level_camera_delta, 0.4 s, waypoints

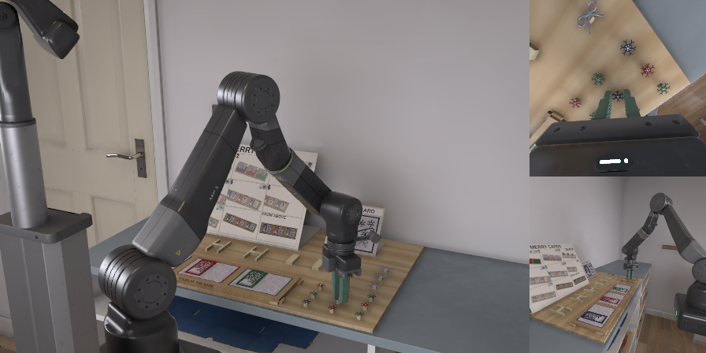R 176 725 1325, 0 100 0, 39 0 -92, 21. Base. Camera 756, 0 30 95, 100 2 0

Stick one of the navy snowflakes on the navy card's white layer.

R490486506500501500498 B500500500
